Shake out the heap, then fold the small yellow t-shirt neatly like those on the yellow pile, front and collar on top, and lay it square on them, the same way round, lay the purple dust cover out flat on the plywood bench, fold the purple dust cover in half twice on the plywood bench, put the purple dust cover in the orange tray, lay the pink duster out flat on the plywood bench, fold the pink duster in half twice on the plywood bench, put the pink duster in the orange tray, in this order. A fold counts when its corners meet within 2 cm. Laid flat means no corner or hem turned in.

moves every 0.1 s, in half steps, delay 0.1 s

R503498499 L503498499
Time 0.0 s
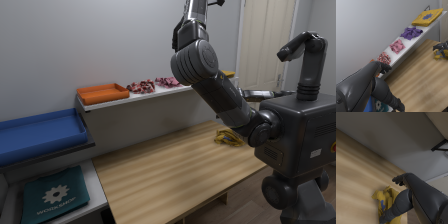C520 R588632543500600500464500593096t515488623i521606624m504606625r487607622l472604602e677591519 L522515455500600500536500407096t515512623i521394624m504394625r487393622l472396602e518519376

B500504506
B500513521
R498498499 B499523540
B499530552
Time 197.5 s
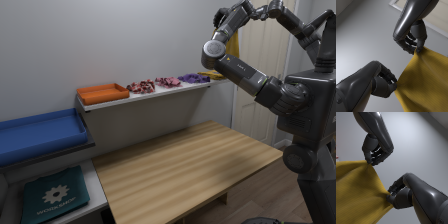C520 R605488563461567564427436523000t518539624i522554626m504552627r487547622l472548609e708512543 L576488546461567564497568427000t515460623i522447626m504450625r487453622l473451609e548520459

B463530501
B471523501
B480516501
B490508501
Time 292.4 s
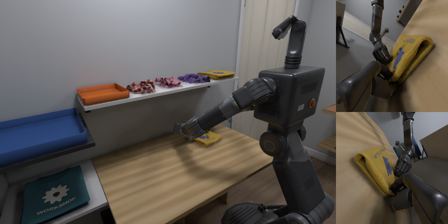C520 R571679594453588504433468433004t515540623i521559625m504560625r488557621l472559610e664612569 L539679570507588547419533451004t515459621i520440625m504439624r487441622l472440609e533609472

Rt501508497i500495498 Li500507498l500502500
Rt501509497i499494498m500497499 Lm500503499
Rt501511496i499493498m500497499 Lt501491497i500508498m500503499r500502500l500502500
Lm500504499
hold
Lr500502499l500501500
Lt502490496i500509497
Ri500492497
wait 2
R503500499i500492498 L504502500
R503492499 L504496500
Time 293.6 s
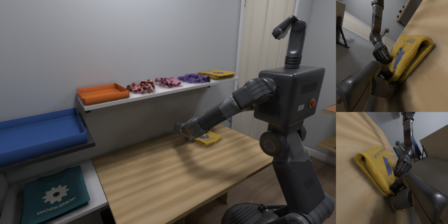C520 R571679594453588504433468433003t515541622i521558625m504559625r488555622l472557610e663612568 L539679570507588547419533451003t515458622i521441625m504441625r487444622l472443609e533609472

R503484499 L504486500
R503474499t502511496m500496499r500499500l500499500 L504474500
R503464499t501506498i500495498m500498499 L503462499
R503458499t501502500i500497499m500499500 L501458498
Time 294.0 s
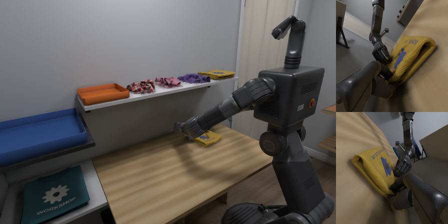C520 R571676594454589504433468433002t515541622i521558625m504558625r488555622l472557610e666612570 L540676570507588546419532451003t515458622i521440625m504441625r487444622l472443609e532608471

R503462499 L503462499
R503476499 L503476499
hold
Rm500498499r500499500
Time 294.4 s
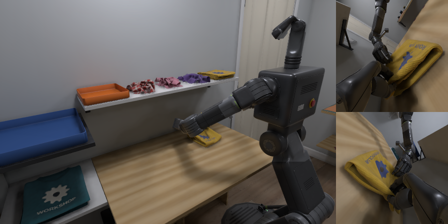C520 R571670594454589505433468433003t516540623i521558625m504558625r488554622l472556610e670611572 L540670570507588546419532451003t516458622i521440625m504441625r487444622l472443609e529605469

Rt500504499
Ri499496499
hold
Rl500499500
Ri500496499
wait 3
Rm500498500
hold
Rr500499500
hold
Rl500499500
Rt501505499i500496499
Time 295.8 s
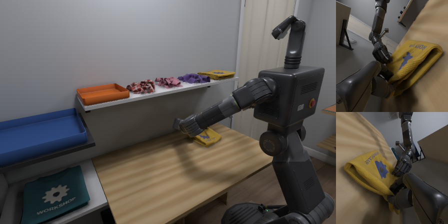C520 R571670594454588504433468433003t515540623i521558625m504558625r488552622l472554610e670611572 L540670570507588546419532451003t516458622i521440625m504441625r487444622l472443609e529605469

hold
Rm501498499
Ri500495498m501497499r500499500
Rt500505498
Rm500497499
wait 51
L506508501503502499500
L511518505505504496500
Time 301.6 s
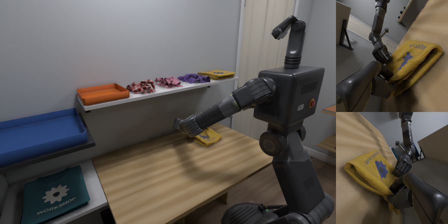C520 R571670594454588504433468433002t516540624i522557625m504557625r488551622l472554610e670611572 L540670570507588546419532451003t516458622i521440625m504441625r487444622l472443609e529605469

L516524505506504494500
L513522506506502494500
L507514500505502496500t501495498i500506498m501502499r500499500l500498500
L501502498t500504501i500501499m500499500r500495500l500495500
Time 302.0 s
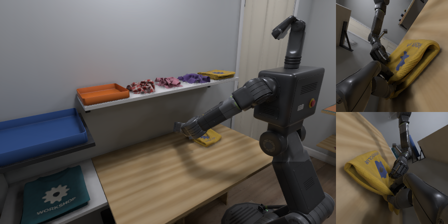C520 R571670594454588504433468433002t516540624i522557625m504557625r488551622l472554610e670611572 L542675571512586550419538454003t516458622i521440625m504441625r487444622l472443609e533610471

L498496496t499512502i500495500m500494500r500491500l500493500
L496498495t499510502i500497500m500497500r500494500l500494500
L496498495t500514502i500492501m500493501r500492500l501492500
L498498496t500505501i500497501m500498501r500497500l500495500
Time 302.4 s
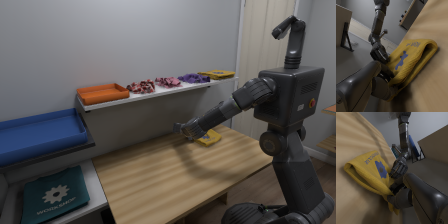C520 R571670594454588504433468433002t516540624i522557625m504557625r488551622l472554610e670611572 L541675571513586550419538455016t515468624i521437625m504437625r487437622l472436609e534610472

L498498496t500507500i500493500m500493500r500493500l500492500
L496498495t500501500i500499500m500498500r500498500l500498500
L496498495t500506500i500494500m500494500r500494500l500494500
L498496496i500495500m500495500r500495500l500495500
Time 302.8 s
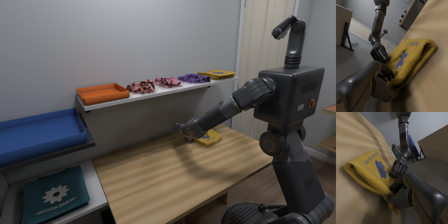C520 R571670594454588504433468433002t516540624i522557625m504557625r488551622l472554610e670611572 L540675570513586550419538455029t515475624i521432625m504431625r487431622l473429610e533610471

L499496497
hold
hold
hold
L503502499t500499500i500501500m500501500r500501500l500501500
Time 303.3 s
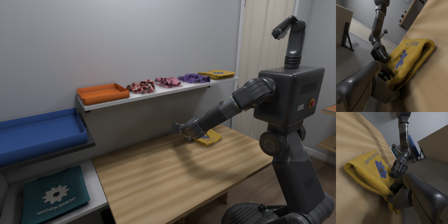C520 R571670594454588504433468433002t516540624i522557625m504557625r488551622l472554610e670611572 L539675570513586550419538455038t515479625i521427625m504426625r487426622l472424610e533610471

L503510499
L503516499
L503516499
L501514498
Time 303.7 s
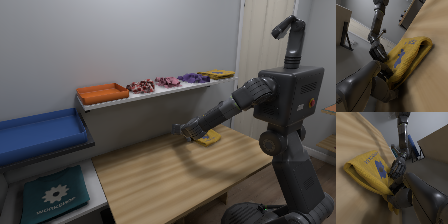C520 R571670594454588504433468433002t516540624i522557625m504557625r488551622l472554610e670611572 L539677570513585550419538455035t514477624i521428625m504427625r487427622l472425610e534611472

Lt501503500
L504506500
Lt503506501
L504504500t503507501
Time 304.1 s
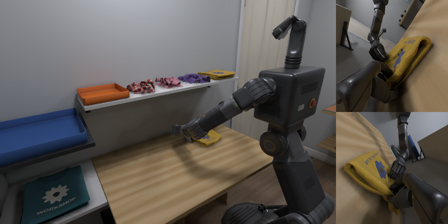C520 R571670594454588504433468433002t516540624i522557625m504557625r488551622l472554610e670611572 L539678570512586550419538455033t513475623i521428625m504427625r487427622l472425610e535611473

Lt503507501
L505504499t502502501i500501500r500505500l500505500
L505504499t502496500i500504500m500502500r500506500l500506500
L507504500t502490499i500506499m500503499
L508504502t503485497i500508498m500505499
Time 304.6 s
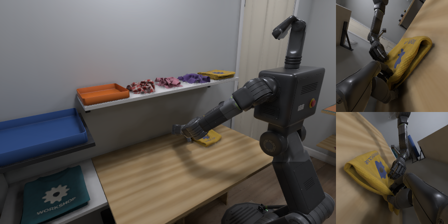C520 R571669594454588504433468433002t516540624i522557625m504557625r488551622l472554610e670611572 L539677570512586550419538455032t514476624i521429625m504428625r487431622l472429610e535611472

L510502504t502490498m500504499r500503500l500503500
L508500502t501496499i500504500m500503500r500503500l500503500
L507500500t500501501i500501501r500503500l500503500
L507502500i500501500m500502500r500503500l500503500
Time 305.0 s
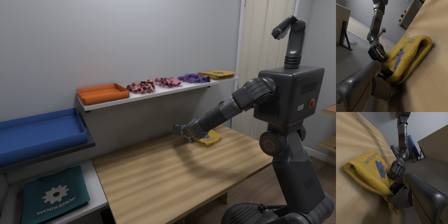C520 R571670594454588504433468433002t516540624i522557625m504557625r488551622l472554610e670611572 L540678571513586550419538455014t516463621i521436624m504433624r487435622l472433610e535612473

L506502501t500499500i500502500m500502500r500503500l500503500
L508504502t500497499i500503499m500503500
L508504502t501495499i500504500
L508504502t501494498i500504499m500503499r500501500l500501500
